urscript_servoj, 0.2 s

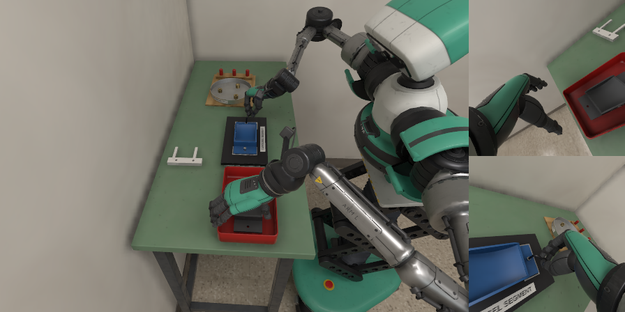R joints 118 61 -114 135 51 -97 119, 453 -237 71, 13 -4 -99, 71 -69 12, 0, tips 14 38 124, 23 52 125, 5 53 125, -10 43 56, -22 42 51. L joints 94 83 -68 129 74 -78 46, 463 279 168, 0 1 -100, -100 1 0, 96, tips 15 10 124, 21 -102 125, 4 -104 125, -12 -104 121, -28 -102 104. Torso joints 210. Base. Camera 448 622 695, 6 -70 -71, -100 -7 -2
servoj([2.0668, 1.0651, -1.9944, 2.3602, 0.8847, -1.6868, 2.0779]) # right
rq_move(255) # right
set_thumb([0.014, 0.038, 0.124]) # right
set_index([0.023, 0.052, 0.125]) # right
set_middle([0.005, 0.053, 0.125]) # right
set_ring([-0.010, 0.043, 0.056]) # right
set_little([-0.022, 0.042, 0.051]) # right
servoj([1.6456, 1.4448, -1.1814, 2.2513, 1.2829, -1.3576, 0.8066]) # left
rq_move(0) # left
set_thumb([0.015, 0.010, 0.124]) # left
set_index([0.021, -0.102, 0.125]) # left
set_middle([0.004, -0.104, 0.125]) # left
set_ring([-0.012, -0.104, 0.121]) # left
set_little([-0.028, -0.102, 0.104]) # left
set_torso([0.210])
set_base([0.000, 0.000, 0.0000])

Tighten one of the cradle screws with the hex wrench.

servoj([2.0302, 0.8439, -1.9670, 2.2048, 1.1184, -1.9030, 2.4452]) # right
set_thumb([0.016, 0.054, 0.118]) # right
set_index([0.021, 0.043, 0.122]) # right
set_middle([0.005, 0.046, 0.121]) # right
set_little([-0.022, 0.042, 0.052]) # right
servoj([1.6366, 1.4458, -1.1890, 2.2511, 1.2752, -1.3475, 0.8083]) # left
set_thumb([0.015, 0.011, 0.124]) # left
set_index([0.021, -0.103, 0.126]) # left
set_middle([0.004, -0.103, 0.126]) # left
set_little([-0.028, -0.103, 0.103]) # left
set_torso([0.214])
set_base([0.000, 0.000, 0.0002])
